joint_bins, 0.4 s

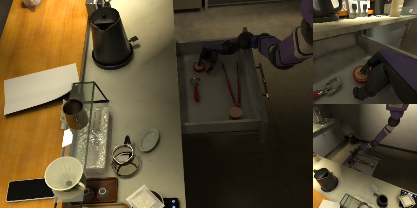R joints -5 27 40 -58 -27 30, 465 290 24, -36 54 -76, 81 58 3, 28, tips 15 3 122, 21 56 121, 6 36 87, -8 31 78, -18 32 70. Torso joints 299. Base. Camera -870 399 1403, 63 6 -78, -1 -100 -8

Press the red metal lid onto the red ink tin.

128 131 118 131 132 121 94 128 128 128 129 129 128 128 128 128 128 128 128 128 128 128 128 128 128 128
